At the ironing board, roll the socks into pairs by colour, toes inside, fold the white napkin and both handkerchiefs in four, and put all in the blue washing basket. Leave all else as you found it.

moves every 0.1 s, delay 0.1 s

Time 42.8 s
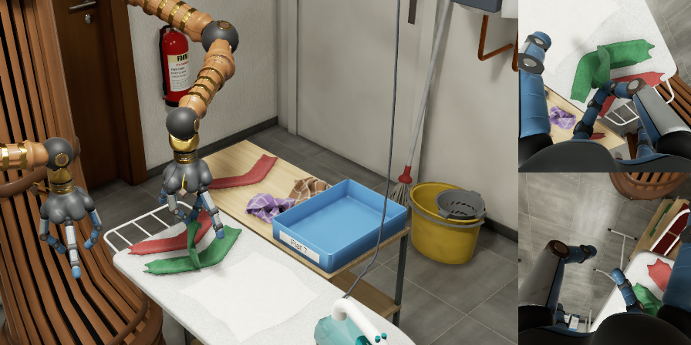C531 R368781638500600500597500526046t500467679i646500658m500533679r354500657e279679593 L447770651500600500430500428000t500513678i615500677m499494678r380500676e465683754

L512515516500494500500
L512514516500494500500
L512514516500494500500e502506512
L511515516500494500500e501506511
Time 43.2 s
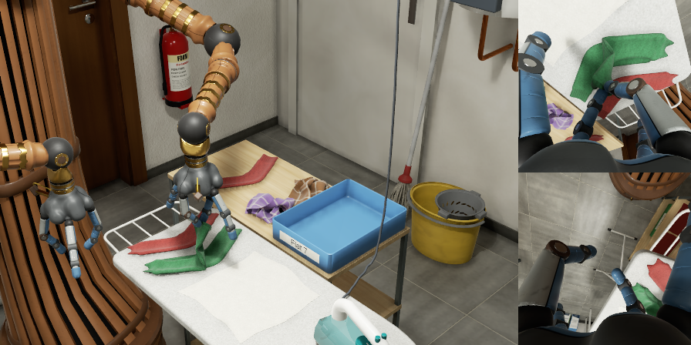C531 R368781637500600500597500526046t500467679i646500658m500533679r354500657e279679593 L452777657500600500437500422000t500513678i615500677m499494678r380500676e466687760

L512514515500495500500e500507511
L512515516500495500500e500508511
L512514516500494499500e500508512
L511514516499494499500e500508511
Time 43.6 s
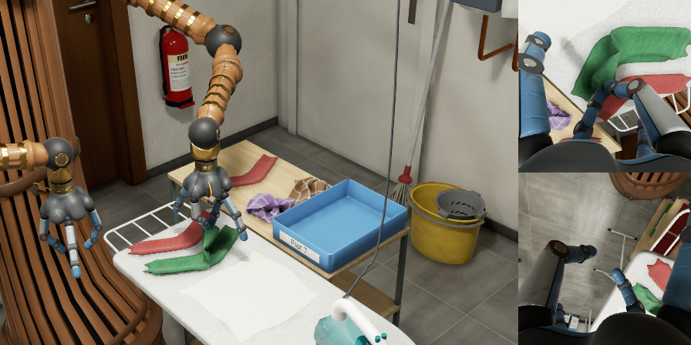C531 R368781638500600500597500526046t500467679i646500658m500533679r354500657e279679593 L458784664500600501444500417000t500513678i615500677m500494678r380500676e467690766

L511514516499495500500
L511515516500495500500
L512515516500494500500
L511515515500495500500
